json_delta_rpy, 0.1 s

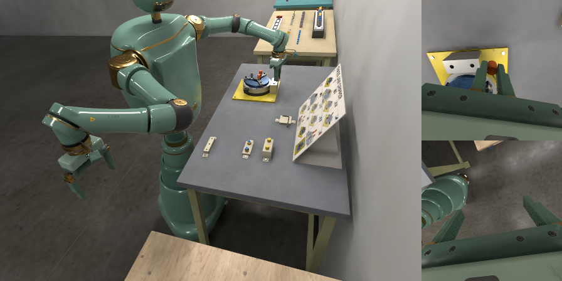R 162 -579 274, 0 0 -100, 0 -100 0, 110. L 420 448 135, 1 1 -100, -16 -99 -1, 18. Base. Camera 734 -872 805, -40 67 -63, 89 44 -10

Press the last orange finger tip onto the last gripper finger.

{"left": {"position": {"x": -22.1, "y": 7.8, "z": 10.1}, "rotation": {"roll": 0.1, "pitch": 0.0, "yaw": 2.4}, "grip": 0.00}}
